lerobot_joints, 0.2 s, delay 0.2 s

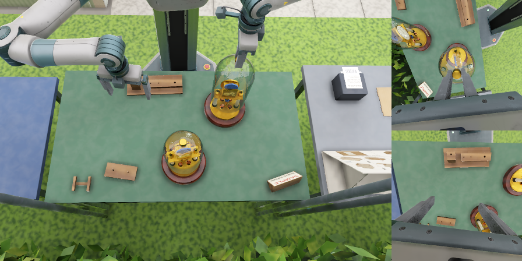R joints 88 49 -74 124 -83 102 91, 492 -229 268, -1 1 -100, 26 97 1, 128. L joints 126 38 -102 117 119 -87 -25, 482 157 395, 1 0 -100, -98 20 -1, 25. Torso joints 738. Base. Camera 987 -85 1189, -33 8 -94, 14 99 3
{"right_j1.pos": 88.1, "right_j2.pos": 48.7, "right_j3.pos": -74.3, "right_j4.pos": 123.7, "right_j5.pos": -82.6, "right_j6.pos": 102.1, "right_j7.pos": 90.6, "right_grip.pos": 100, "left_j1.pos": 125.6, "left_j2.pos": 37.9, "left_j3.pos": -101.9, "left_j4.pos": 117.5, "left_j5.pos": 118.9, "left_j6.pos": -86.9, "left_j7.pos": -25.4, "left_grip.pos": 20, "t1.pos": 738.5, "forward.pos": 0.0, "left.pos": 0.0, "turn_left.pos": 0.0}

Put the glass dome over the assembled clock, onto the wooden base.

{"right_j1.pos": 88.1, "right_j2.pos": 48.7, "right_j3.pos": -74.3, "right_j4.pos": 123.8, "right_j5.pos": -82.6, "right_j6.pos": 102.1, "right_j7.pos": 90.7, "right_grip.pos": 100, "left_j1.pos": 120.4, "left_j2.pos": 38.1, "left_j3.pos": -105.4, "left_j4.pos": 122.1, "left_j5.pos": 111.9, "left_j6.pos": -81.3, "left_j7.pos": -22.3, "left_grip.pos": 0, "t1.pos": 738.0, "forward.pos": -0.1, "left.pos": 0.1, "turn_left.pos": 0.0}
